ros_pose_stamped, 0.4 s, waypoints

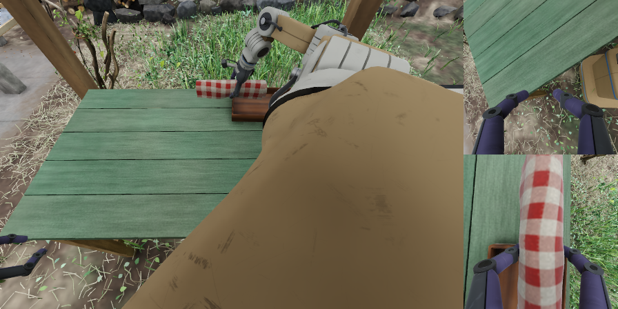R 371 -662 902, 42 -5 -91, 46 -85 26, 55, tips 0 -35 146, 0 36 147. L 508 105 920, 22 -47 -86, -97 0 -25, 40, tips 0 29 146, 0 -28 147. Base. Head -62 56. Camera 51 -65 1425, 26 -48 -84, -88 -47 0
right_pose: {position: {x: 0.3708, y: -0.6623, z: 0.9016}, orientation: {x: 0.940, y: 0.263, z: 0.201, w: 0.083}}
right_gripper: {position: 0.0546}
right_thumb: {thumb_x: 0.0000, thumb_y: -0.0350, thumb_z: 0.1457}
right_index: {index_x: 0.0000, index_y: 0.0362, index_z: 0.1466}
left_pose: {position: {x: 0.5078, y: 0.1050, z: 0.9204}, orientation: {x: 0.659, y: -0.702, z: 0.255, w: 0.084}}
left_gripper: {position: 0.0400}
left_thumb: {thumb_x: 0.0000, thumb_y: 0.0287, thumb_z: 0.1460}
left_index: {index_x: 0.0000, index_y: -0.0280, index_z: 0.1467}
base: {forward: 0.0000, left: 0.0000, turn_left: 0.000}
head: {pan: -1.077, tilt: 0.986}

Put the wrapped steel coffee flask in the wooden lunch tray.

right_pose: {position: {x: 0.2857, y: -0.7161, z: 0.9004}, orientation: {x: 0.942, y: 0.257, z: 0.200, w: 0.081}}
right_gripper: {position: 0.0399}
right_thumb: {thumb_x: 0.0000, thumb_y: -0.0019, thumb_z: 0.1342}
right_index: {index_x: 0.0000, index_y: -0.0116, index_z: 0.1259}
left_pose: {position: {x: 0.5074, y: 0.1049, z: 0.9208}, orientation: {x: 0.658, y: -0.703, z: 0.258, w: 0.079}}
left_gripper: {position: 0.0401}
left_thumb: {thumb_x: 0.0000, thumb_y: 0.0290, thumb_z: 0.1459}
left_index: {index_x: 0.0000, index_y: -0.0284, index_z: 0.1466}
base: {forward: -0.0010, left: -0.0005, turn_left: 0.000}
head: {pan: -1.075, tilt: 0.986}
